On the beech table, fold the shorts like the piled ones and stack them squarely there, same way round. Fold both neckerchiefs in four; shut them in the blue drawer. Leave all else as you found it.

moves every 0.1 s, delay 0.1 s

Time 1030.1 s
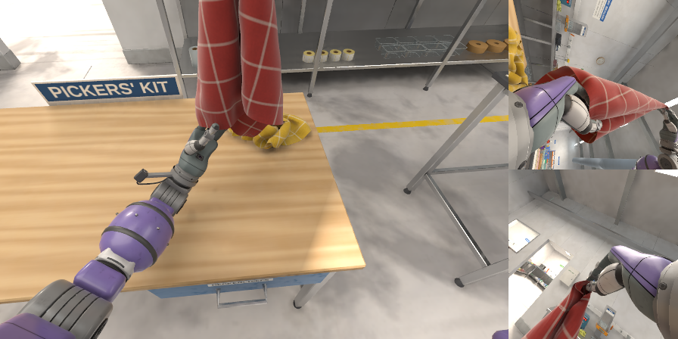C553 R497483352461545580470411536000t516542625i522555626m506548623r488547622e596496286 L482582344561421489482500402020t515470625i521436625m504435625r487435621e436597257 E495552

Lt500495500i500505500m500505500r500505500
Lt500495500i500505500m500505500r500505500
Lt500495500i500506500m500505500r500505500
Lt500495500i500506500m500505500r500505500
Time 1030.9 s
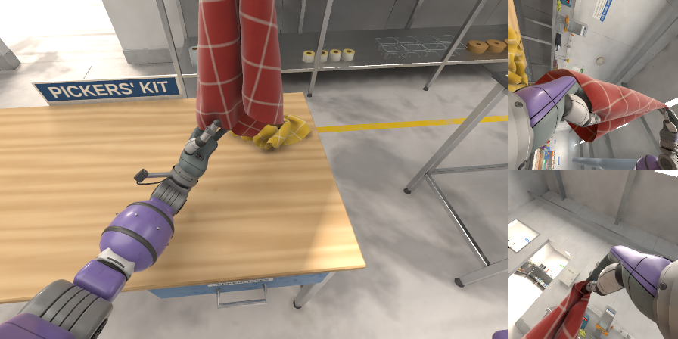C553 R497483352461545580470411536000t516542625i522555626m506548623r488547622e596496286 L482582344561421489482500402000t515461626i521447627m504447626r487447622e436597257 E495552

Lt500496499i500505499m500506500r500505500
Lt502479493i499514495m501507497
Lt504464484i497522490m501510494
Lt506452474i496528485m501513491
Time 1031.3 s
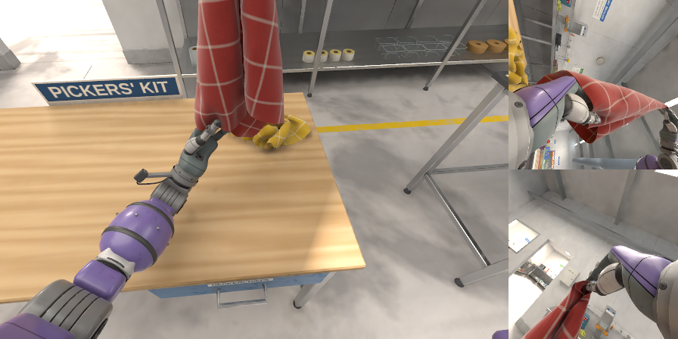C553 R497483352461545580470411536000t516542625i522555626m506548623r488547622e596496286 L482582344561421489482500402000t515461626i522448626m504450626r487453622e436597257 E495552

Lm501513492
Li495529485
hold
hold
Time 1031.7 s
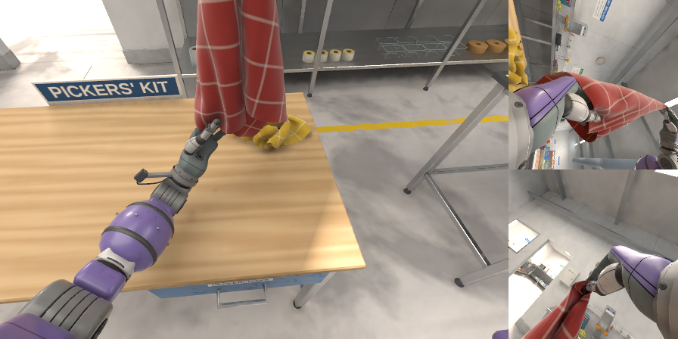C553 R497483352461545580470411536000t516542625i522555626m506548623r488547622e596496286 L482582344561421489482500402000t515458626i522447627m505451625r487453622e436597257 E495552

hold
hold
hold
hold
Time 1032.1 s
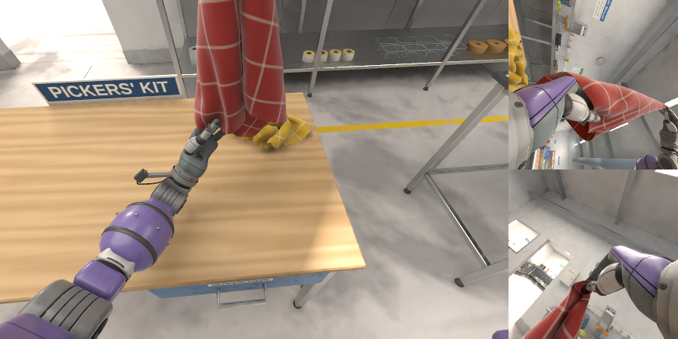C553 R497483352461545580470411536000t516542625i522555626m506548623r488547622e596496286 L482582344561421489482500402000t515458626i522447627m505451625r487453622e436597257 E495552

hold
hold
hold
hold
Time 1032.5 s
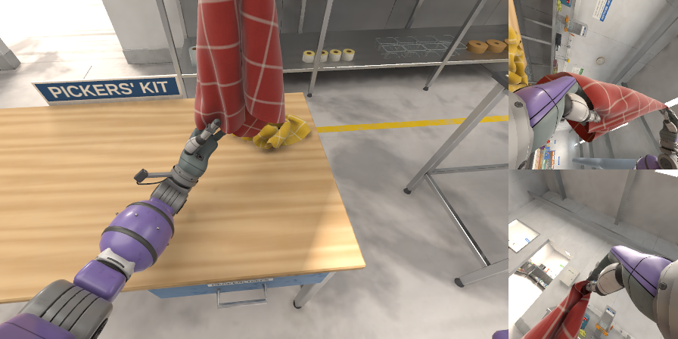C553 R497483352461545580470411536000t516542625i522555626m506548623r488547622e596496286 L482582344561421489482500402000t515458626i522447627m505451625r487453622e436597257 E495552

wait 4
R503500500499500500500 L497498500500499501500
R506501501 L493497500499498503500
R509502501499499500500 L490496500499497504500
R511503501 L488496499499496505500e482498492
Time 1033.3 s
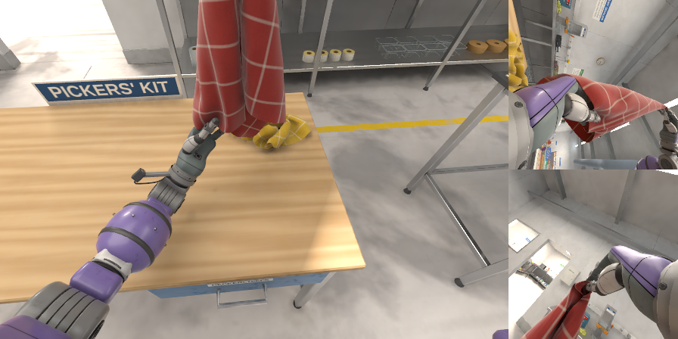C553 R498483352461546580470412537000t516542625i522555626m506548623r488547622e597496285 L481581344562422490483499401000t515458626i522447627m505451625r487453622e434597256 E495552

R514503501498499499500 L486494499500494507500e476496490
R516504502498499499500 L484492499499493508500e474495488
R517505502498499499500 L482490499499493509500e472493487
R519507502497499499500 L480489498499492510500e470491487
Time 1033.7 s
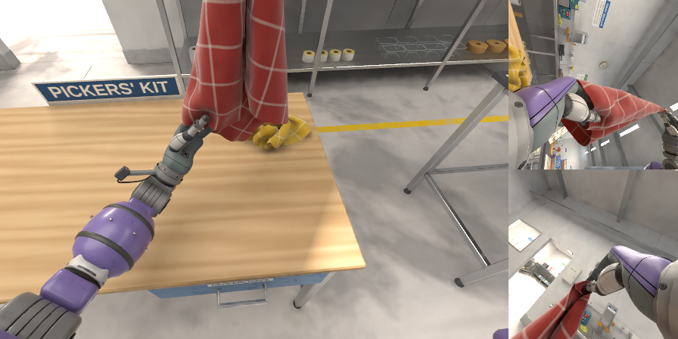C553 R503484353460548578469413538000t516542625i522555626m506548623r488547622e601498282 L476580344569427495490498401000t515458626i522447627m505451625r487453622e426595252 E495552

R521508502497498499500 L480488499499492510500
R521509501497498499500 L479486499499491511500
R521510501497498499500 L480485499499491511500
R520511502497499499500 L481484499498491511500
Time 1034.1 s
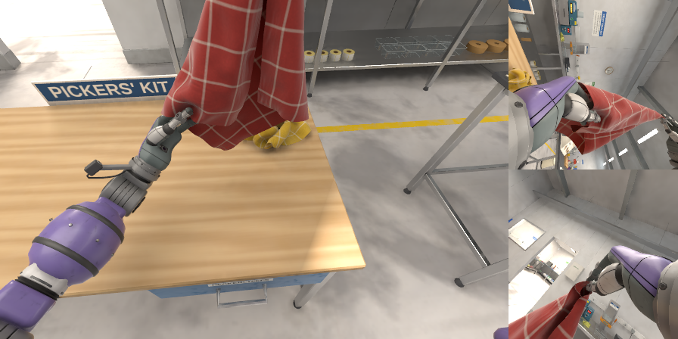C553 R512488354459552575467415541000t516542625i522555626m506548623r488547622e607501277 L467574344580440506504495400000t515458626i522447627m505452625r487453622e414592246 E495552

R519512502497499499500 L482483499498492511500
R518512502497498499500 L483483499499492510500
R519513502497498500500 L483481500499491511500e477483490
R519514502497498499500 L484481500499491511500e477481491
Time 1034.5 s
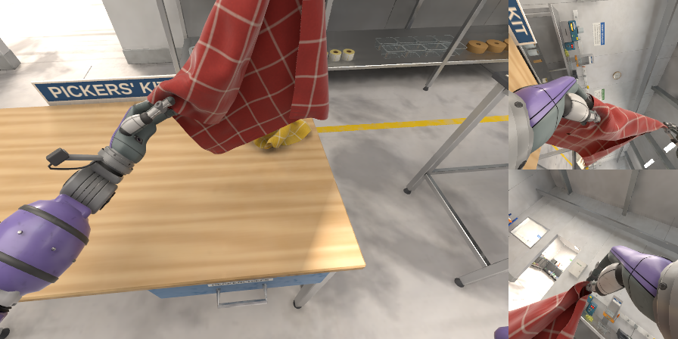C553 R520493354458556572465417543000t516542625i522555626m506548623r488547622e612505272 L460568344587453518517494402000t515458626i522447627m505452625r487453622e404586240 E495552

R517515501497498499500 L485480500499491511500e480482491
R516515501497499499500 L486480500499492510500e483483492
R516517501496499499500 L486479500499492511500e483482493
R515517501496498499500 L487478500498491511500
